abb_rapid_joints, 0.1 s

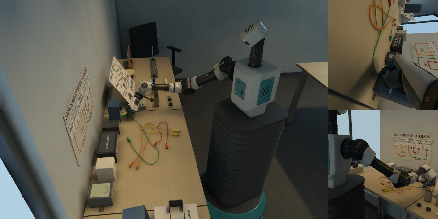R joints 36 38 60 74 -60 -114, 621 -486 33, 66 -23 -71, 33 94 0, 0, tips 17 36 124, 19 52 126, 7 45 63, -10 42 56, -22 42 51. Torso joints 305. Base. Camera 935 886 1048, -33 -75 -58, -91 41 -1
MoveAbsJ [36.1,38.1,60.4,74.2,-60.5,-113.5], vmax, fine, tool0;
g_MoveTo 0.0;
Set_thumb [17.0,36.4,124.4];
Set_index [19.1,51.9,125.8];
Set_middle [6.6,44.7,63.2];
Set_ring [-9.8,42.2,56.0];
Set_little [-21.9,41.7,50.8];
Set_torso [305.4];
Set_base [0.0,0.0,0.0];

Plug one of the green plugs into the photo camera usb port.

MoveAbsJ [36.0,38.0,60.5,74.2,-60.1,-113.7], vmax, fine, tool0;
g_MoveTo 0.2;
Set_thumb [16.8,52.5,118.5];
Set_index [19.5,35.3,118.8];
Set_middle [6.6,44.7,63.1];
Set_ring [-9.9,42.4,55.8];
Set_little [-21.1,40.9,51.4];
